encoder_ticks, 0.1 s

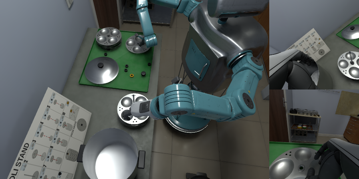R joints 116 38 -137 128 -90 100 60, 342 -347 49, 33 -44 -84, -80 -60 0, 16, tips 17 25 107, 17 69 108, 6 44 74. L joints 120 37 -74 50 96 -94 -7, 603 301 368, -14 -3 -99, -88 45 11, 96, tips 15 12 123, 21 -106 124, 4 -106 125. Torso joints 279. Base. Camera 717 536 989, -17 -49 -86, -93 36 -2
3371,2476,493,3503,1028,3191,2727,16,17,25,107,17,69,108,6,44,74,3417,2464,1205,2615,3136,981,1964,96,15,12,123,21,-106,124,4,-106,125,279,0,0,2048

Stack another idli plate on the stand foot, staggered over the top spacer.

3355,2500,467,3456,973,3173,2672,16,17,25,106,17,69,108,6,44,74,3417,2465,1205,2616,3136,981,1964,96,15,12,123,21,-106,124,4,-106,125,279,0,0,2048
